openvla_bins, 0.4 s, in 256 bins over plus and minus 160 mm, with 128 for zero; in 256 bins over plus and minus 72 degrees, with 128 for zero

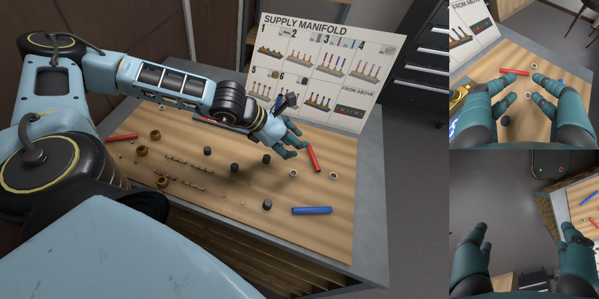R 504 129 152, 0 61 80, -72 -55 42, 112, tips 19 -66 131, 19 66 131, -19 66 131, -19 -66 131. L 179 -17 552, 78 34 52, 15 71 -69, 24, tips 19 20 131, 19 -20 131, -19 -20 131, -19 20 131. Base. Head 44 53. Camera 559, 0 -60 -80

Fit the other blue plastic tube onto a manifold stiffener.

128 128 128 128 128 128 255 128 128 128 128 128 128 128 128 128 128 128 128 144 163 122 133 110 152 54 128 128 128 128 128 128 128 128 128 128 128 128 128 128 128 128 128
